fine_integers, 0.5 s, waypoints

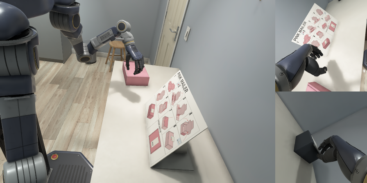R 482 -713 79, 53 -58 -63, 76 -1 65, 8, tips 15 36 125, 21 64 126, 4 55 126, -12 51 122, -28 55 109. L 409 265 203, 0 0 -100, -71 71 0, 44, tips 15 -17 124, 21 -76 125, 4 -76 125, -13 -77 121, -27 -79 110. Base. Camera 342 -605 660, 11 82 -56, 99 -4 15
48189,-71324,7944,17670,13915,785,836,1501,3611,12497,2121,6352,12569,369,5543,12605,-1206,5124,12202,-2787,5504,10901,40880,26475,20326,-11988,29007,-20,4405,1452,-1728,12392,2085,-7635,12525,380,-7630,12533,-1274,-7710,12132,-2749,-7879,10955,0,0,0

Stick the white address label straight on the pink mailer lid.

48219,-71349,7840,17687,13929,780,0,1601,4958,11988,2020,5524,12357,418,5140,12403,-1207,5336,12205,-2769,5469,10893,40894,26465,20322,-11988,29007,-3,4376,1457,-1716,12393,2082,-7706,12503,382,-7602,12532,-1271,-7713,12128,-2744,-7895,10953,4,11,1
